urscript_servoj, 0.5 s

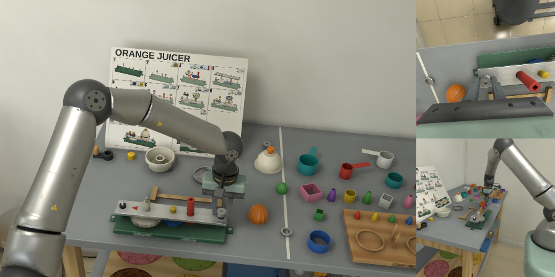R joints 6 46 -51 97 42 58 109, 450 -356 76, 1 0 -100, 2 100 0, 27. Torso joints 532. Base. Camera -473 -351 990, 81 4 -59, 9 -99 5
servoj([0.1048, 0.8096, -0.8931, 1.6914, 0.7363, 1.0066, 1.9018])
rq_move(193)
set_torso([0.532])
set_base([0.000, 0.000, 0.0000])

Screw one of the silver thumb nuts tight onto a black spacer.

servoj([0.0774, 0.8383, -0.9432, 1.6870, 0.7746, 1.0366, 2.1355])
rq_move(215)
